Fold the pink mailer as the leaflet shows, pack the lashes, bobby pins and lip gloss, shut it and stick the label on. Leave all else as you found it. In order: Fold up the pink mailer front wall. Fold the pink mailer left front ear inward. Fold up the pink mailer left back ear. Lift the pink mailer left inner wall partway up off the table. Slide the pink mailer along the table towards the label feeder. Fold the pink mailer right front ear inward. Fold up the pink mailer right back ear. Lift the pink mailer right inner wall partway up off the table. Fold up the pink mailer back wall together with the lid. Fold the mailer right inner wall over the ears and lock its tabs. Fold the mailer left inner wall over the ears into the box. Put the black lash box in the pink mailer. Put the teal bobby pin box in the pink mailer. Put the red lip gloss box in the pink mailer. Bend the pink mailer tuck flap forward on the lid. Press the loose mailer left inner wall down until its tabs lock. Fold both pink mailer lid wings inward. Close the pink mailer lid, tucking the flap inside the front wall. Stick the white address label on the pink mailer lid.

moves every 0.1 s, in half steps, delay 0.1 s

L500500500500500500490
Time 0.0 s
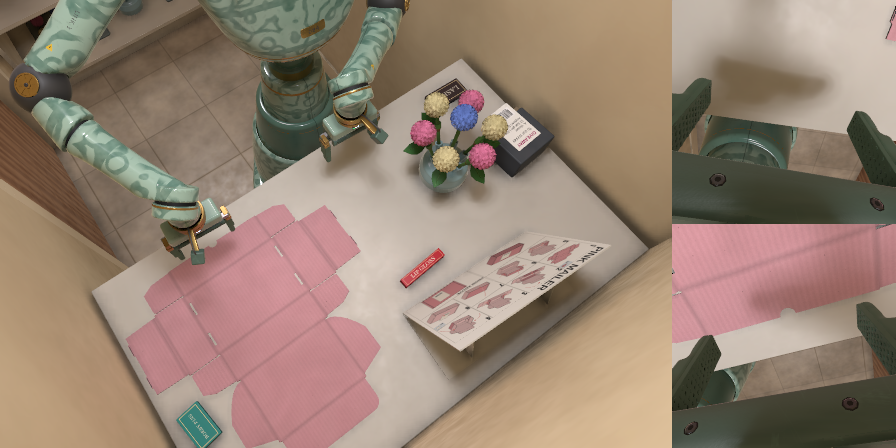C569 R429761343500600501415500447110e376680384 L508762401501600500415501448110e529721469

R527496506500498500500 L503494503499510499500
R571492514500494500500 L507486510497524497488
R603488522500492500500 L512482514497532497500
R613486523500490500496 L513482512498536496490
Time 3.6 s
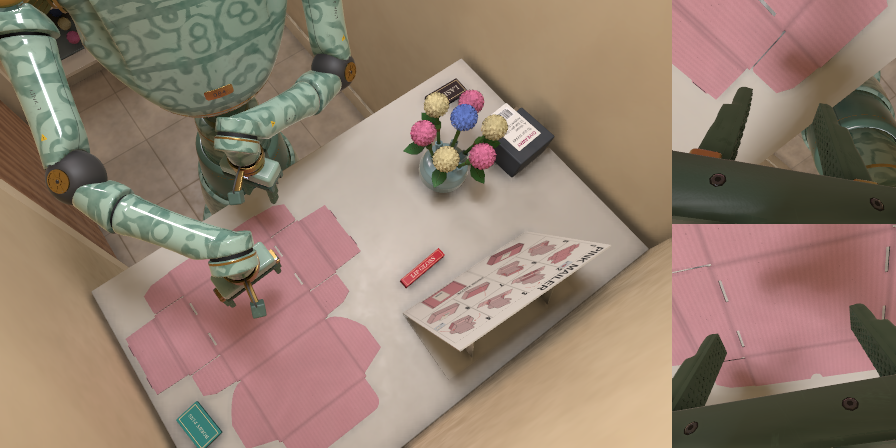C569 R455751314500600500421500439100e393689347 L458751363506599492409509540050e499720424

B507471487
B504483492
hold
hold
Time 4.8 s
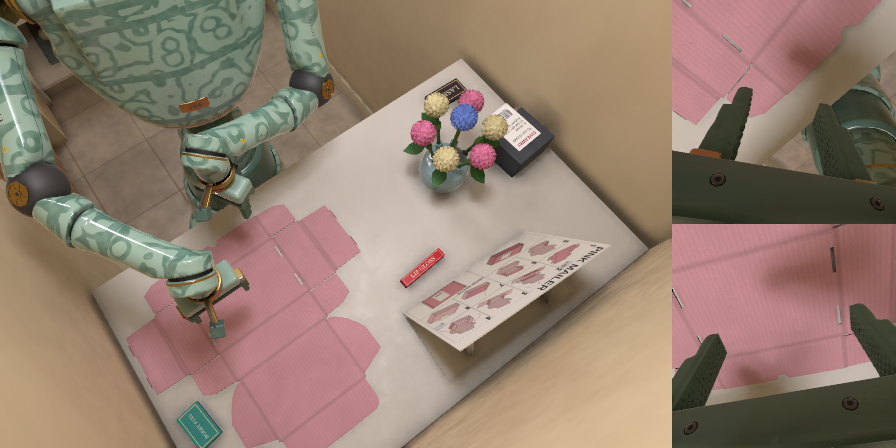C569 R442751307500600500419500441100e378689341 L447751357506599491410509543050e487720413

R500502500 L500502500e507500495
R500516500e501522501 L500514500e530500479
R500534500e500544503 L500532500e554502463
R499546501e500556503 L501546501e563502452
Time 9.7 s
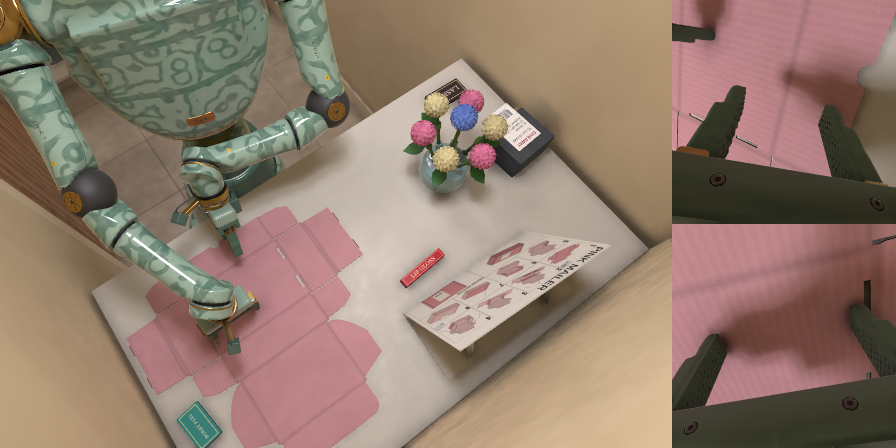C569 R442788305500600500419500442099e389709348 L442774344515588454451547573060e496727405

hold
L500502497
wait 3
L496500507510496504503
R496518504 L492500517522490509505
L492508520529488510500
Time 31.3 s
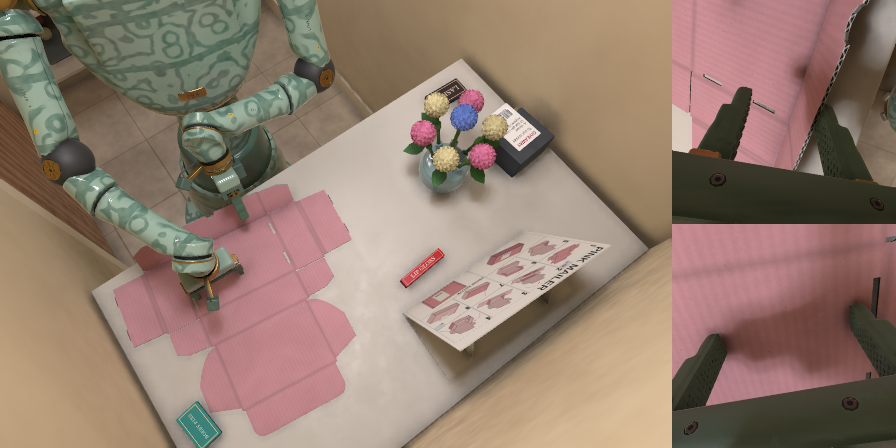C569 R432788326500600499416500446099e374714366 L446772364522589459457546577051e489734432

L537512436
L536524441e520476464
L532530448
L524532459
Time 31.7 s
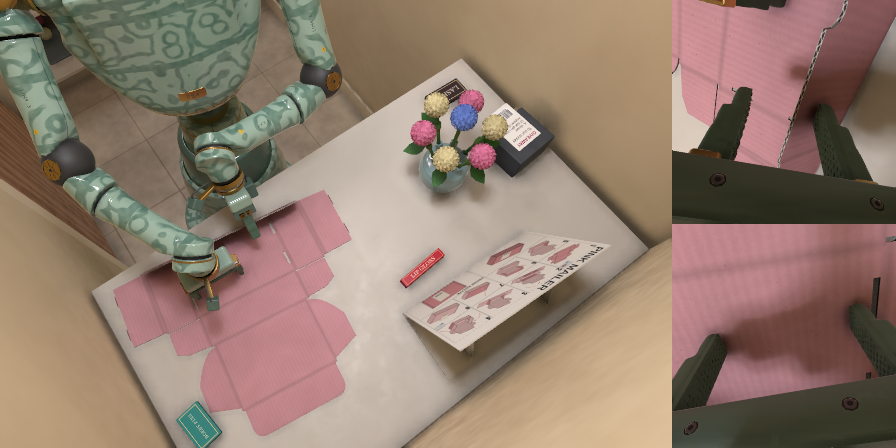C569 R432788326500600499416500446099e374714366 L453774352522589459457547578051e492730425

L517530470499500499500
L516532474
L517536475
L515532478
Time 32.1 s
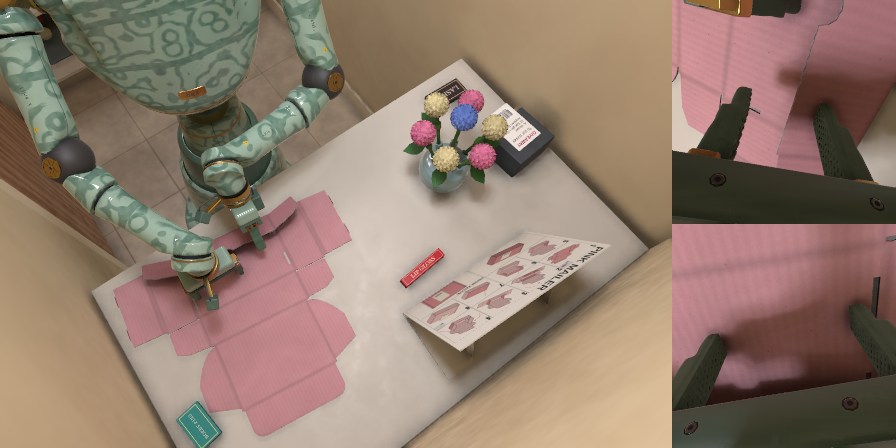C569 R432788326501600498416500446100e374714366 L455777348521589460457545578051e493728422

hold
R501504493501500501500 L500502494500500500500
hold
R500504494500500500500
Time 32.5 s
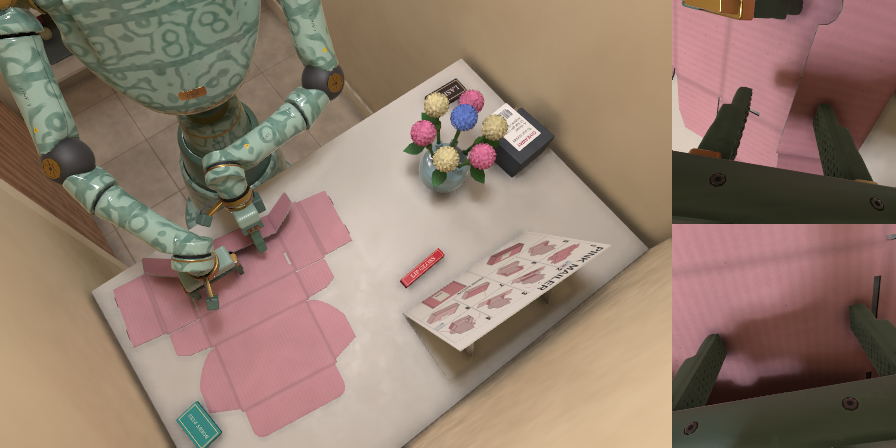C569 R432788326500600499416500446100e374714366 L455778348520590462457543579050e493728421

hold
hold
hold
hold
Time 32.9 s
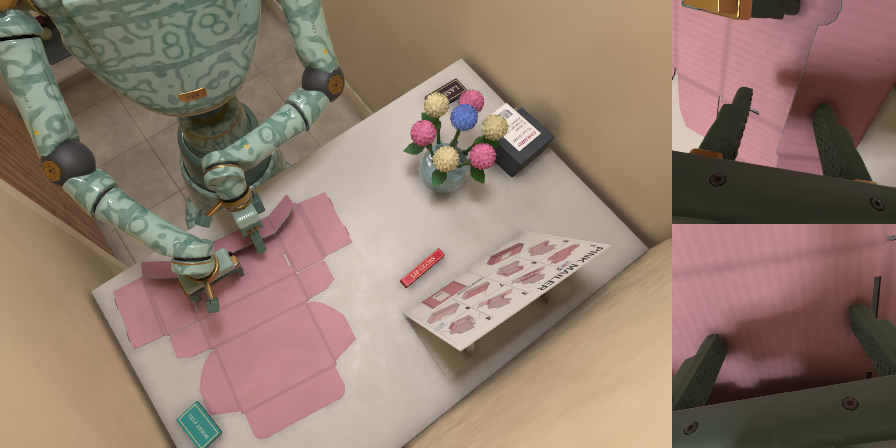C569 R432788325501600499415500447100e374714366 L455777347520590461457544579050e493728421

R500512503 L507524490
R500520503 L511540483
L511540483
hold
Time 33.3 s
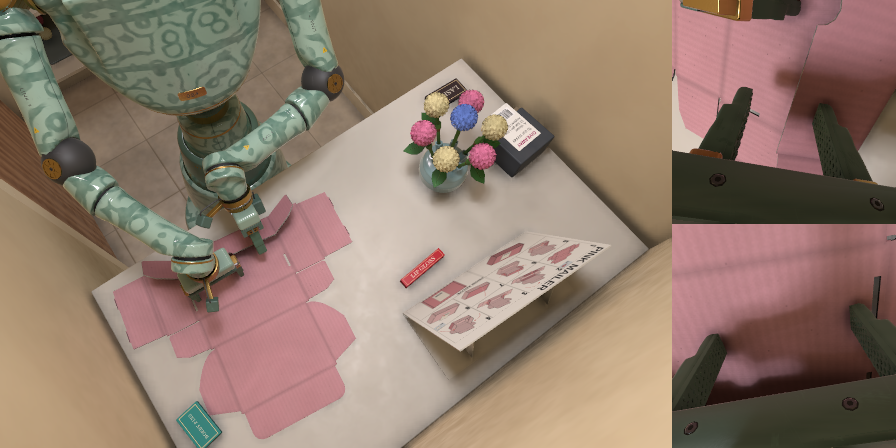C569 R432788325501600498415500447100e374713366 L455778347520590461458544579050e493727421

hold
hold
hold
hold
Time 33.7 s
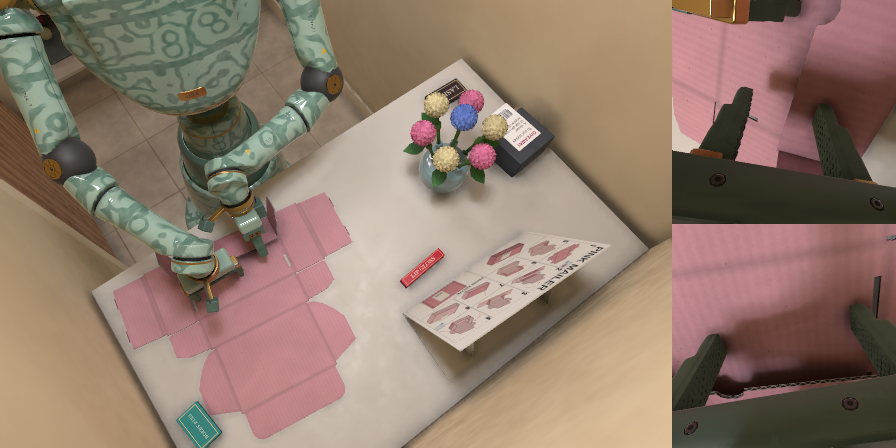C569 R432788325501600498415500447100e374713366 L456780346520590462457543580050e493727420

hold
hold
L496490510504502501500
L486462530512504505500
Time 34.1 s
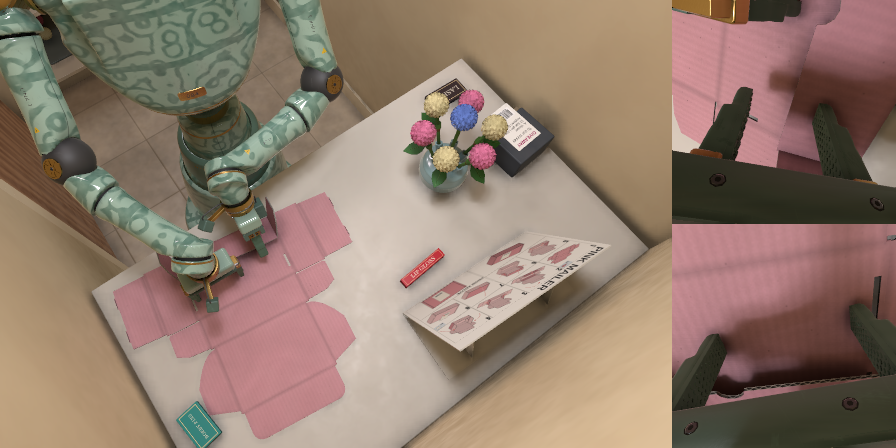C569 R432788325501600498415500447100e375713366 L456780346520590462457543580050e493727420

L474456555520502511500
R499520501 L466462569526500513500e488512519
L469460569520496511500
L477454563510492507493
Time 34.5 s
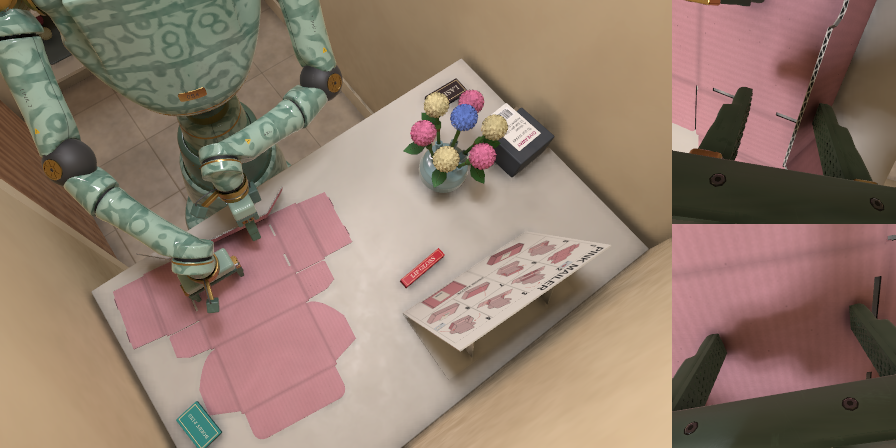C569 R432788325500600499415500447100e375713366 L451773356513596474456529585050e492729423

L487470556506482508500
L492490550506472511486
L495504547507466510500
L495510547507466510486
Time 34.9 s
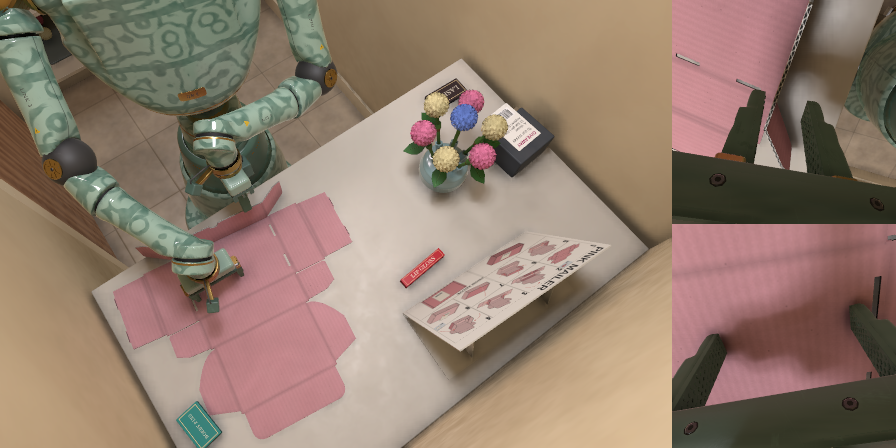C569 R432788325500600499415500447100e375713366 L447766369509598481442520579029e488735432

L497518544507464510500
L502524542509464511485
L508534529509466508500
L513542518509466508500
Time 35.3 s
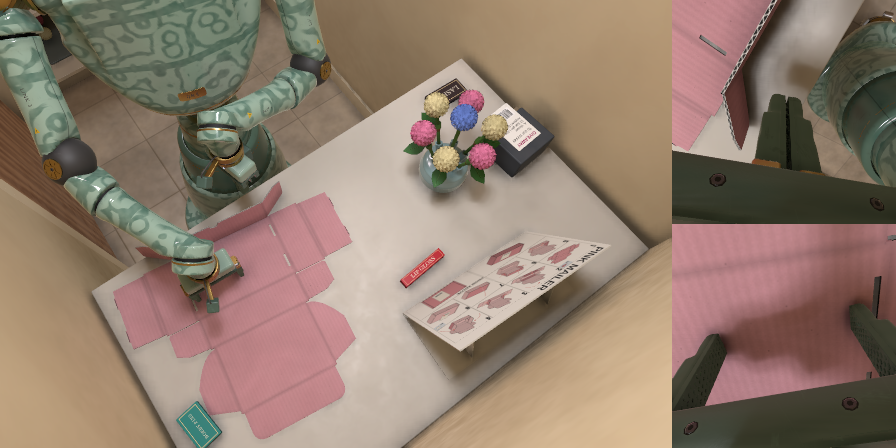C569 R432788325500600499415500447100e375713366 L447769378506599487425513565000e486737439

L516546509509466508500
L519548506510466507500
L519548504510466507500
L519544504509468505500
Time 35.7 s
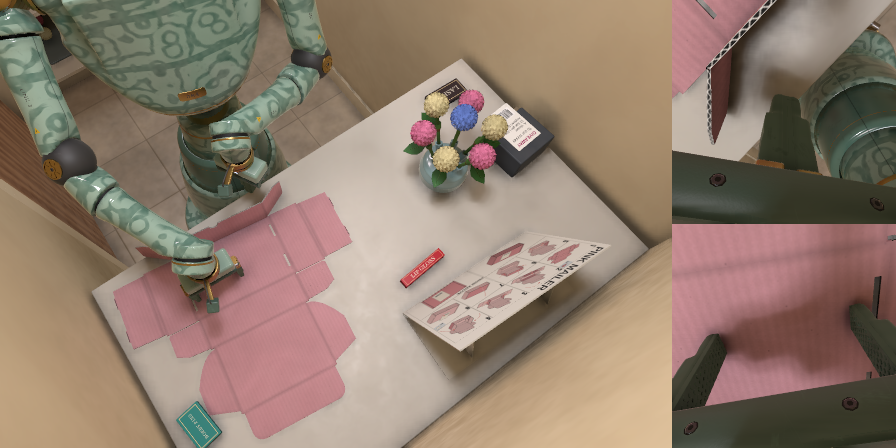C569 R432788325500600499415500447100e375713366 L450778381503600495411505545000e486738443

L511528502504480504500
L503510500501492501500
L501502499
hold
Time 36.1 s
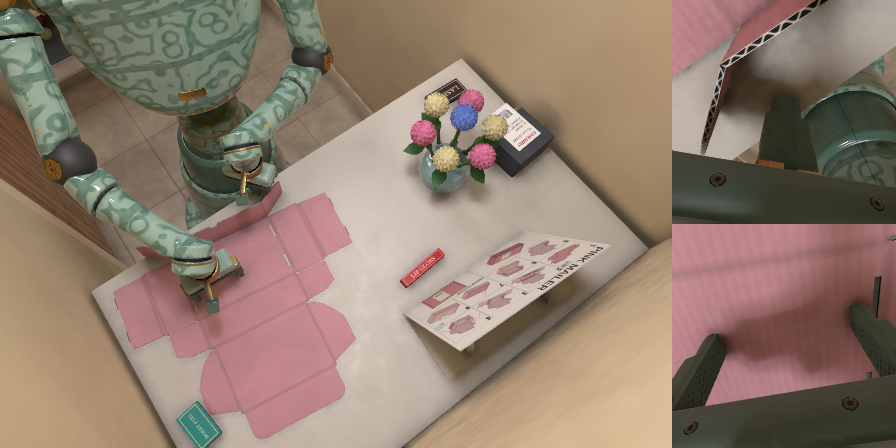C569 R432788325500600499415500447100e375713366 L452784382501600499405501531000e486739445

hold
hold
L501502496
L503502494
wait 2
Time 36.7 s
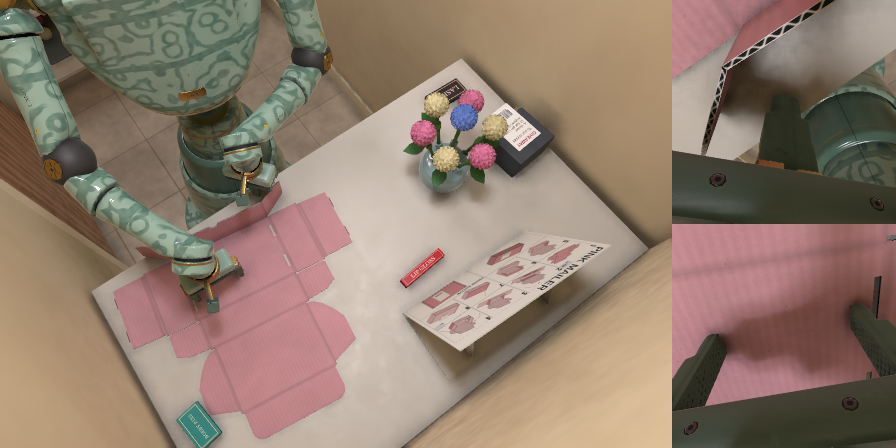C569 R432788325500600499415500447100e375713366 L452784382501600499405501531000e486738445

hold
R500522503 L531496499501486501500
R500526503 L559492498503470503500
L570496489503464503500
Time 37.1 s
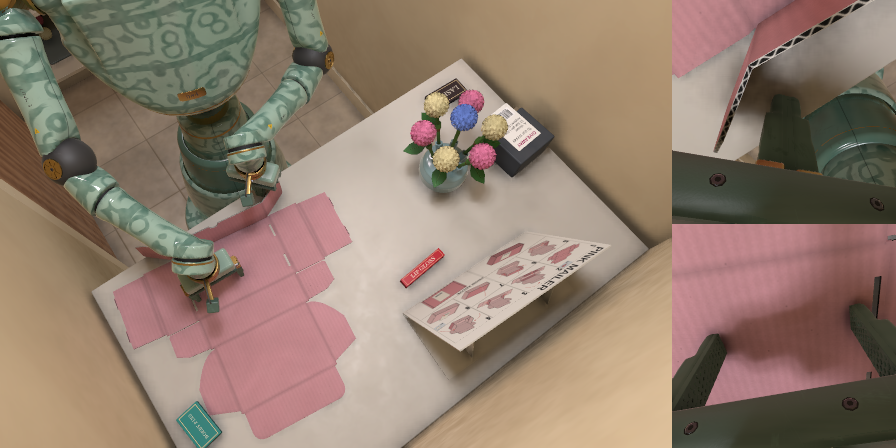C569 R432788325500600499415500447100e375713366 L456784382500600499403501524000e487738445

L566500473503464500500
L556502454501464499500
L547502440500464500500
L534506436500462500500
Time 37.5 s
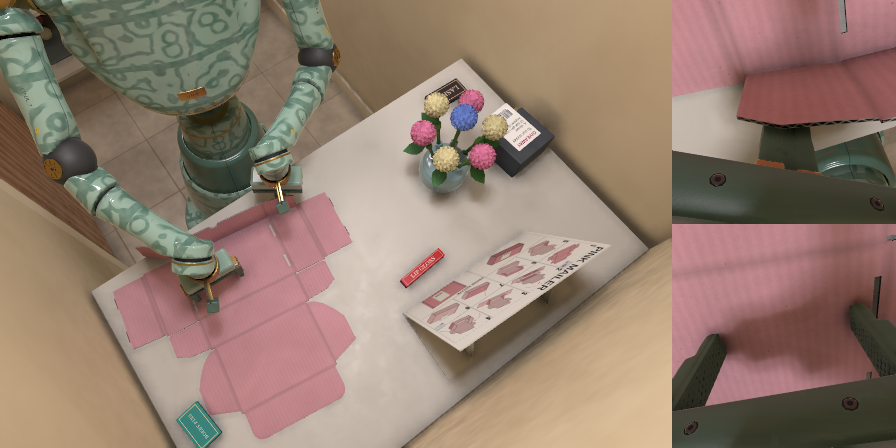C569 R432788325500600499415500447100e375713366 L468783376500600500400500498000e490738445

L519510441500462500500
L502512439500464500500
L488510437500466500500
L472508439499466504500
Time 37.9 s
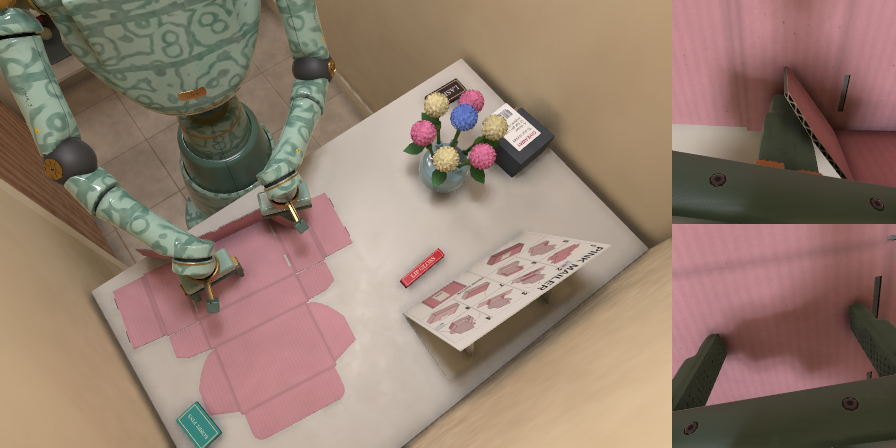C569 R432788325500600499415500447099e375713366 L471785364499600500404499472000e488736435

L460506446496468510500
L452504458492478514500
L445504471491492516500
L441502487491500516500
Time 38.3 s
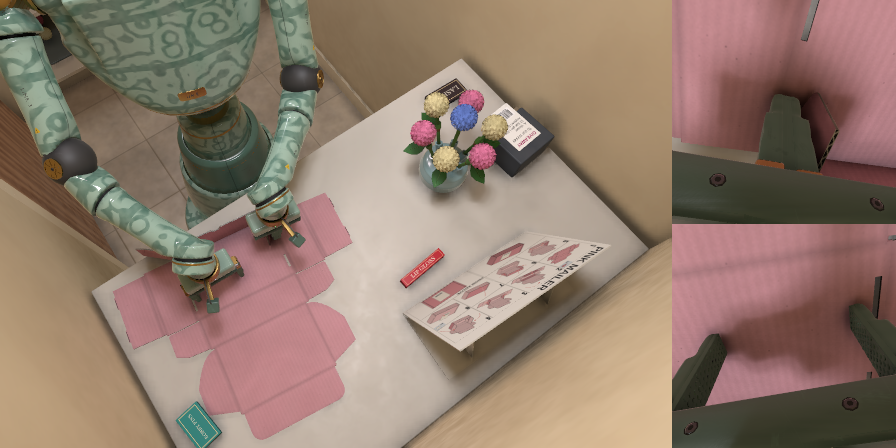C569 R432788325500600499415500447099e375713366 L463786354492600497411491454000e481733427

L441502499492500514500
L447500511
L457500514e489508515
L476502511e495504509
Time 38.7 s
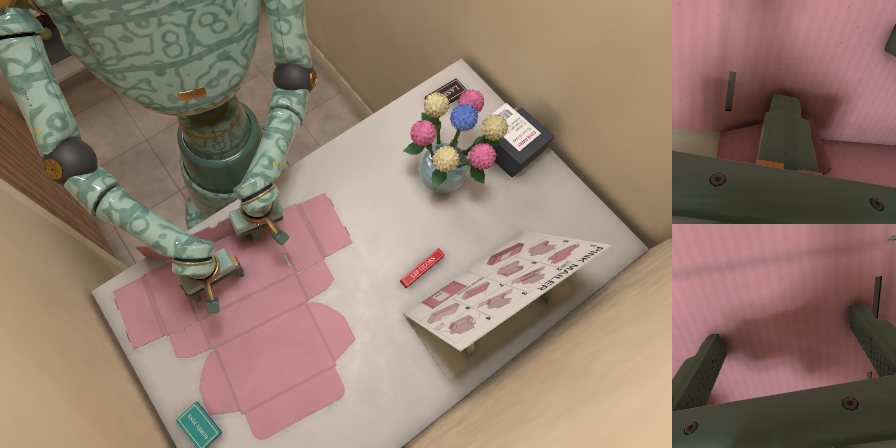C569 R432788325500600499415500447099e375713366 L451786355485598492412483455000e477735429

L497502500
L525496485499500504500
L547490470499500507500
L562484454497500506500
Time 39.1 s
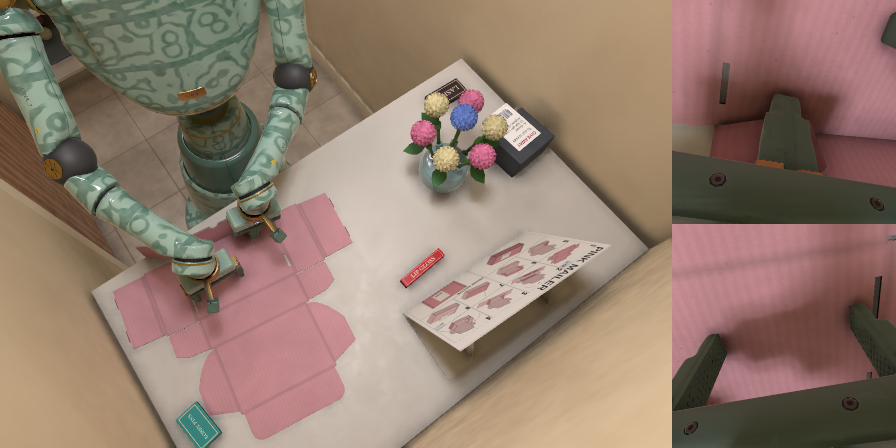C569 R432788325500600499415500447099e375713366 L452785354483598491413481455000e478735429

L560482444
L539488457
L515496481
hold
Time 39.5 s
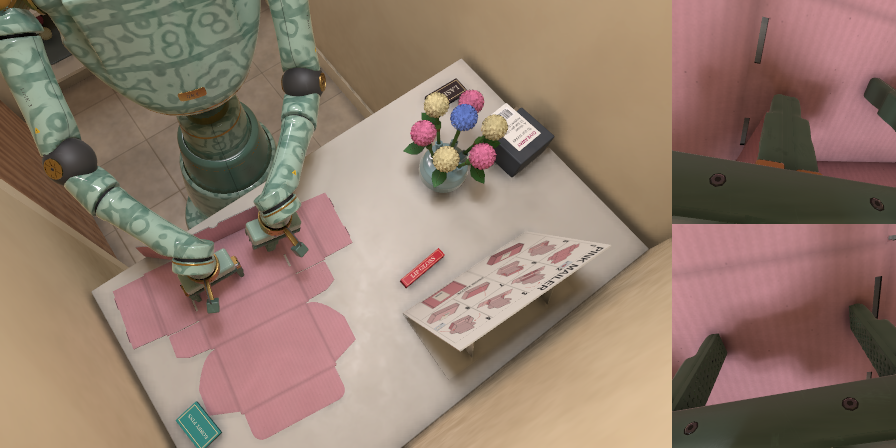C569 R432788325500600499415500447099e375713366 L461782346481598490413479455000e483731423

hold
hold
hold
hold
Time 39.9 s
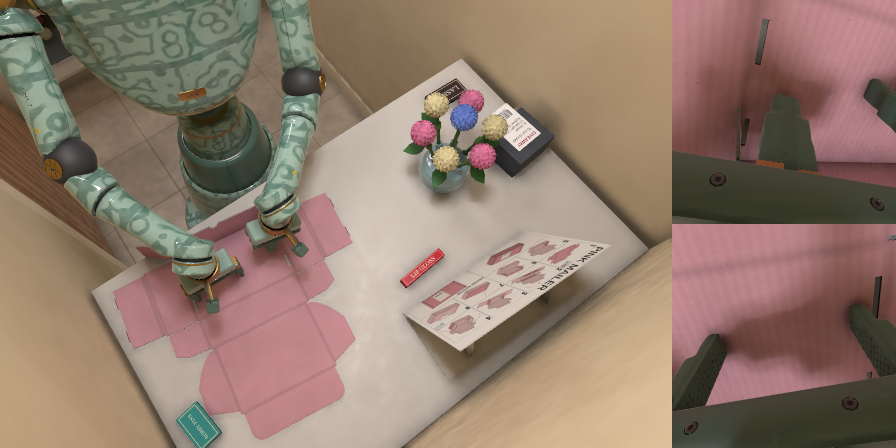C569 R432788325500600499415500447099e375713366 L462782346481598490413479455000e483731422

hold
L501504496
hold
hold
hold
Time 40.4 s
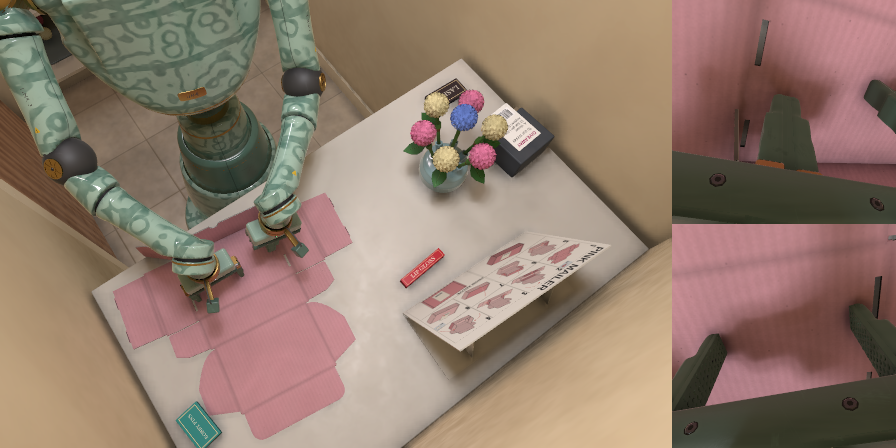C569 R432788325500600499415500447099e375713366 L462783346481598490413479455000e483731422

L533494470504506496500
L566488447505510491540
L590492441505512488500
L599506452505512488540
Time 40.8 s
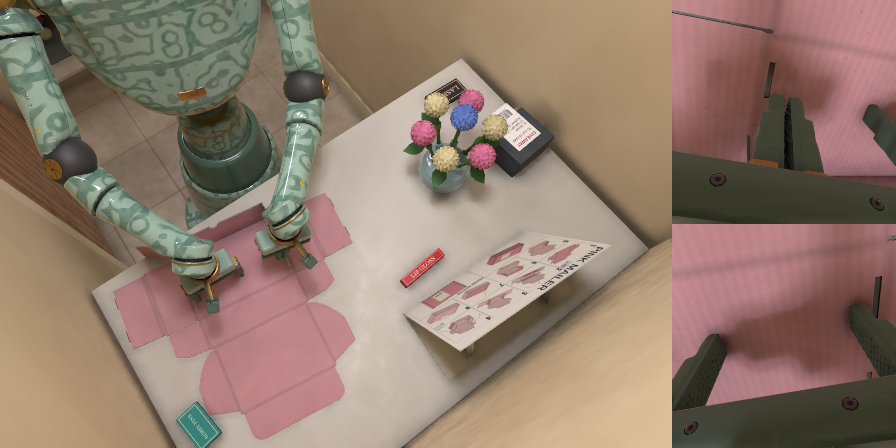C569 R432788325500600499415500447099e375713366 L470781339485599493410483459019e484727416

L602512458504512490536
L593514461504510490500
L563510474503506491500
L525504488
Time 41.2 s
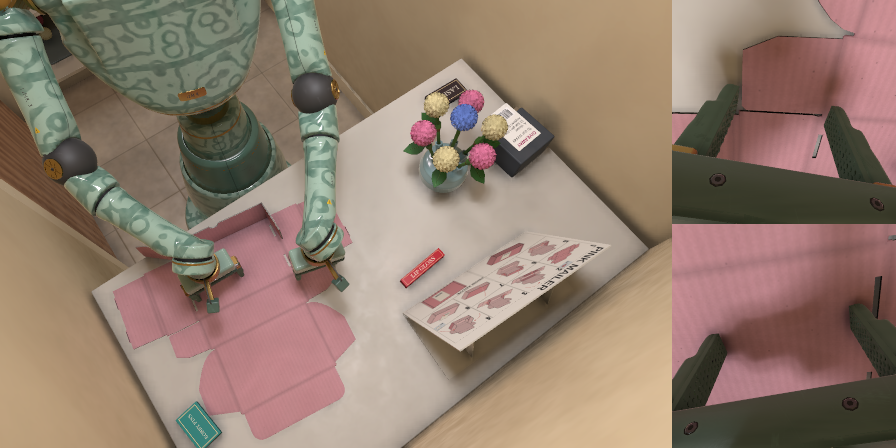C569 R432788325500600499415500447099e375713366 L489783331491600498406491466070e490715404

hold
L501504499500500500500
hold
hold
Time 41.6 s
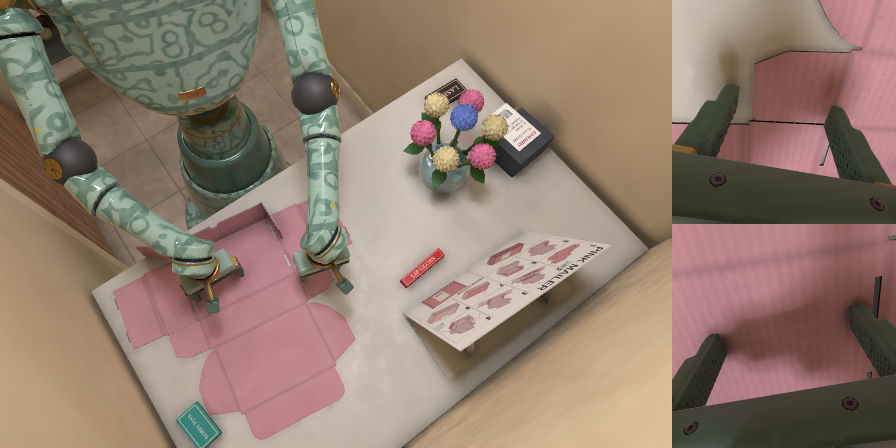C569 R432788325500600499415500447099e375713366 L491783331492600498406492466070e490713402

R507524510 L507502501
R519522515 L514502505
R535520527 L523502510
R547522535 L530500514
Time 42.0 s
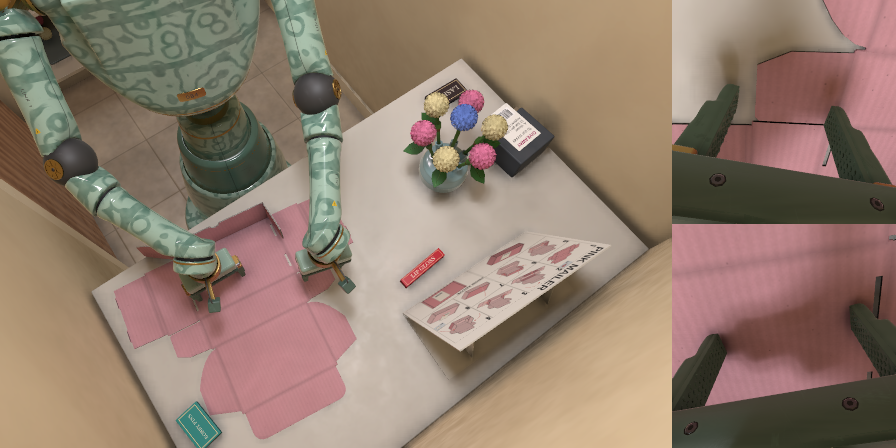C569 R433788326500600499415500447099e376713366 L492783332493600498406492466070e491714403

R544522532 L527502515
R532522527 L519502512
R521524519 L510502504
R510526512
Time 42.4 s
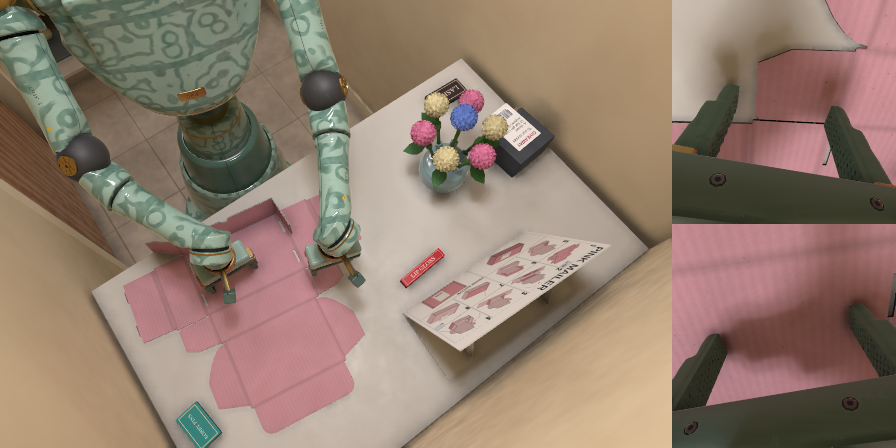C569 R440788330500600499416500446099e381713368 L497783334492600498406492466070e494716406

R501500499500500500500
hold
hold
L499498501
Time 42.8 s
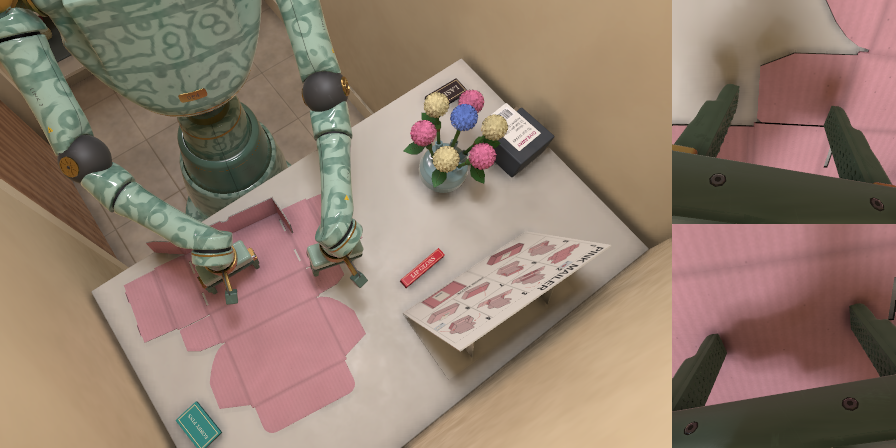C569 R441788330500600500416500446100e381713368 L497783334492600498406492466070e495716407

hold
hold
R500506500 L496508499
R499516501 L490520496
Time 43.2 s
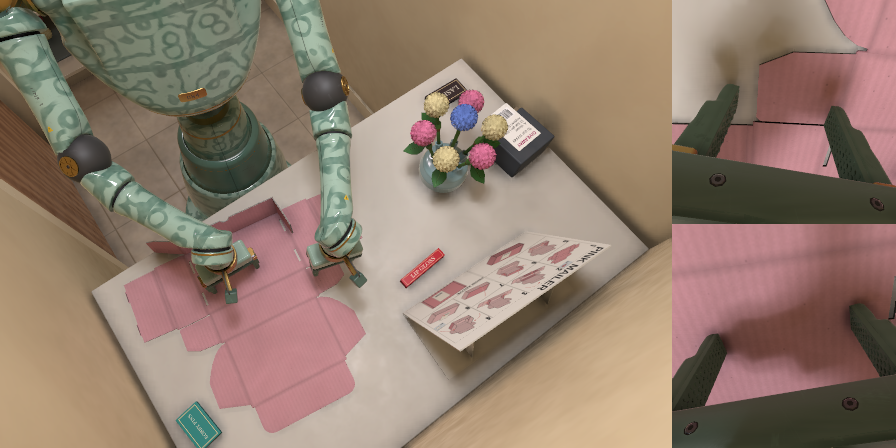C569 R440788330500600499416500446100e381713368 L497783334492600498406492466070e495716407

R499520501 L487524493499502499500
L487522491
L485516489
L478508488
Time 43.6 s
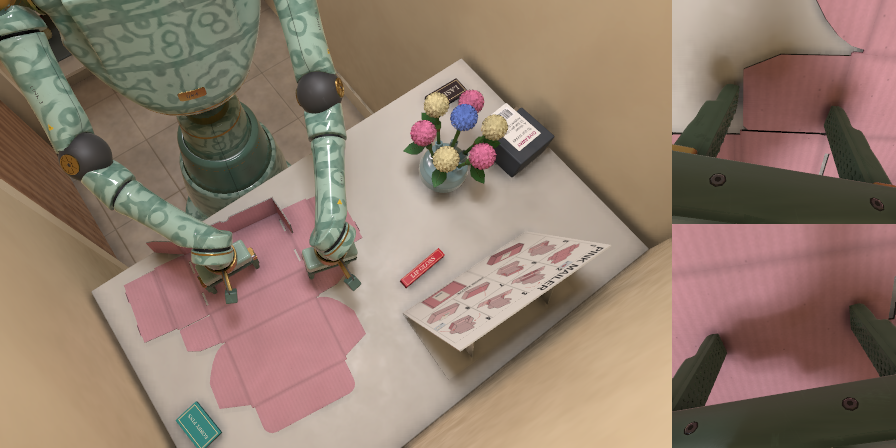C569 R440788330500600499416500446100e382712368 L495787333493600497406493467070e492715405

L477508487494500500500
L481506488487500499500
L483506489476500500500
L483504489467500497500
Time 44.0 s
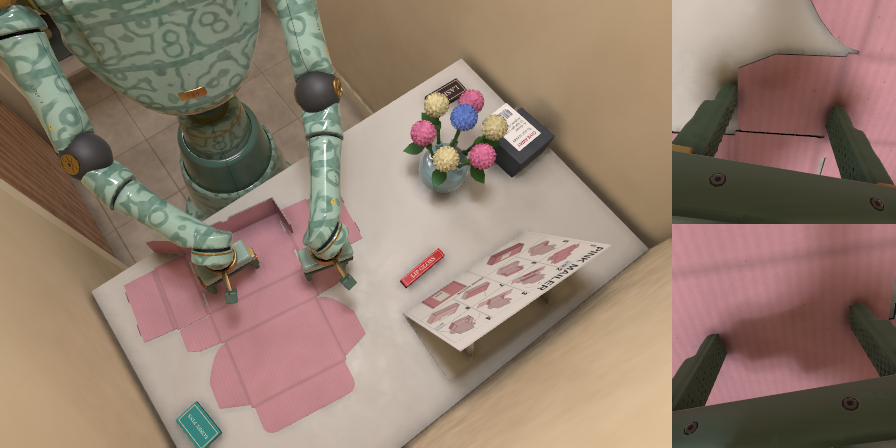C569 R440788330500600499416500446100e382712368 L494787333499600491406496466072e492718408

L481502491467498497500
L483504492472496498500
L483504492477496501500
L483504492479496502500
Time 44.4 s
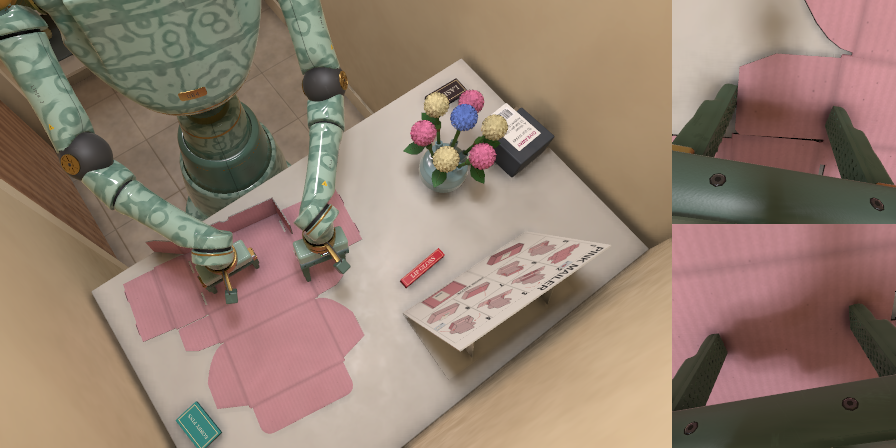C569 R440788330500600499415500447099e382712368 L493787332507596472407496464072e494726419

L483504489482488502500
L485504486485476505500
L485502486486472515500
L487498488484476526500
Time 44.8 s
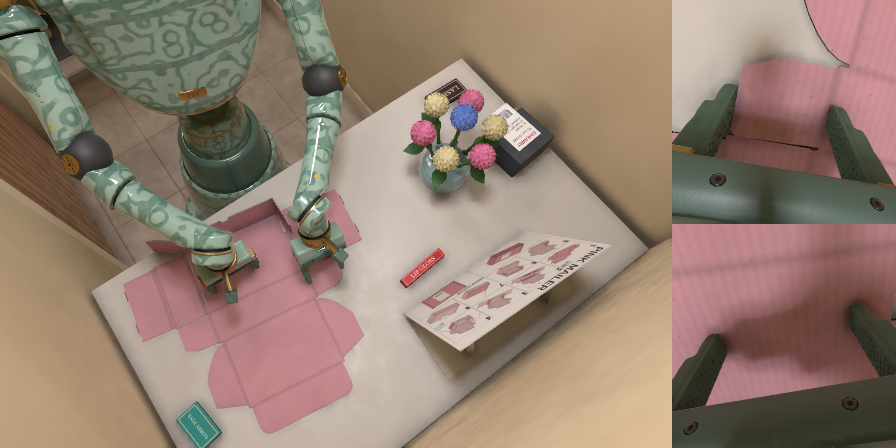C569 R440788330500600499415500447099e382712368 L494786331512592464411494454072e494728422

L486490492483486536500
L484482494486496542500
L481476494493504540500
L481474494497506533500
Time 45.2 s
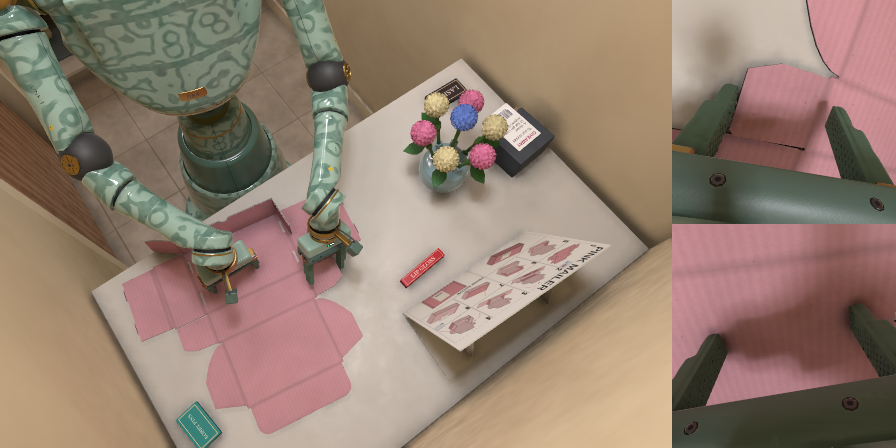C569 R440788330500600500415500447099e382712368 L494783330496590456418472449071e496729426

L481478494500508527500
L481480494500508524494
L481482491502508521500
L483482492506510520492
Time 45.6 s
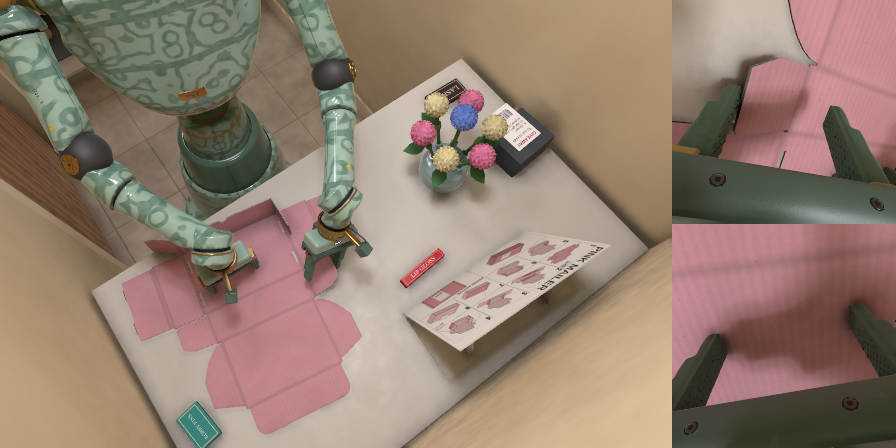C569 R440788330500600499415500447099e382712368 L491778330479588457421459454066e499728426

L487482493509512517500
L490480493510514515500
L493484493507510510500
hold
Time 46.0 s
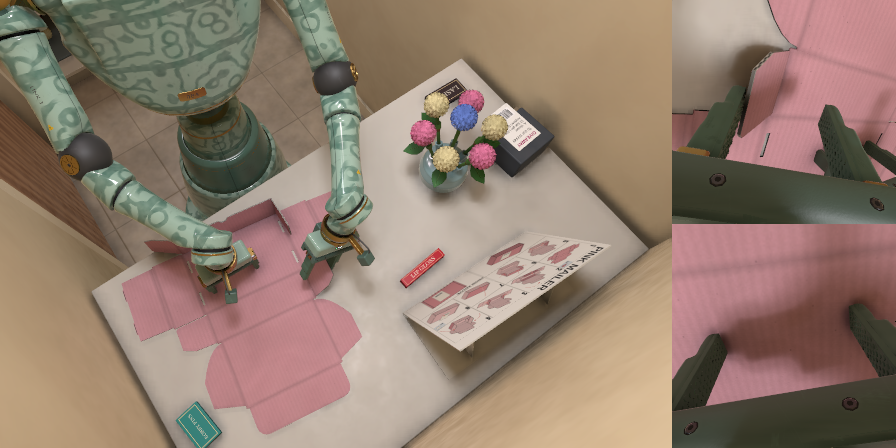C569 R440788330500600499415500447099e382712368 L489774329466588465422453458060e500725421

L499500499501502501500
hold
hold
L498500496501502501490
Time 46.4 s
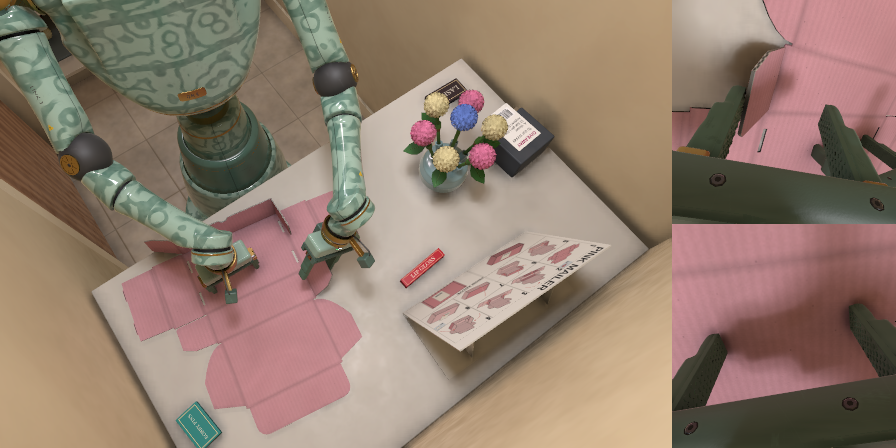C569 R440788330500600499415500447099e382712368 L488774329465587466422453458060e500724419

L484492488507510504500
L467484480512516505500
L454484473510514504500
L449494472
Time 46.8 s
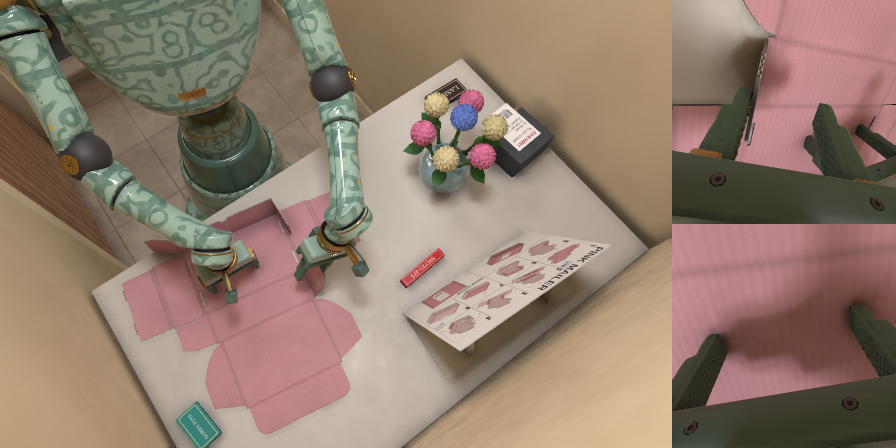C569 R440788330500600499415500447099e382712368 L484772327461588474420453462050e498721414

L445506471
L445518471
L448532474
L455542478
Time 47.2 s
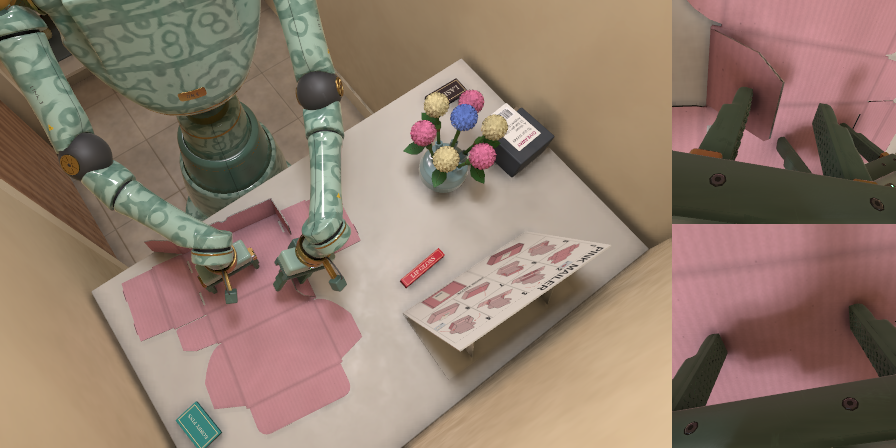C569 R440788330500600499415500447099e382712368 L472773321460588475420453462050e492717407

L470546483
L483540489
L494524495
L500510497
